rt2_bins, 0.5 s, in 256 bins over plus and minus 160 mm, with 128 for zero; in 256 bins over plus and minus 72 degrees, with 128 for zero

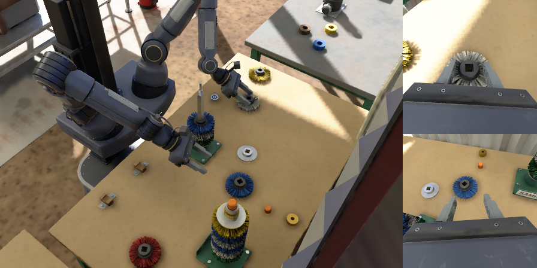R 549 -128 858, 73 31 -60, 39 -92 0, 55. L 460 305 759, 72 30 -62, 38 -92 0, 55. Base. Camera 971 -731 1894, -37 52 -77, 81 59 0

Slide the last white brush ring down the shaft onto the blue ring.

0 128 128 128 128 128 128 127 128 128 128 128 128 128 196 128 128 128
